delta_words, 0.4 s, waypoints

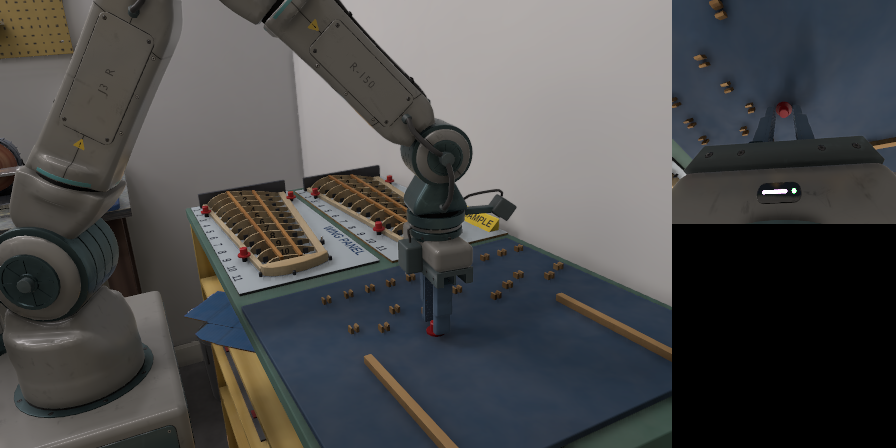R 108 356 606, 0 100 0, 24 0 -97, 25. Base. Camera 387, -2 34 94, 100 7 0

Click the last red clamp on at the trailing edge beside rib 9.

R right 1 down 5 tipaway 0
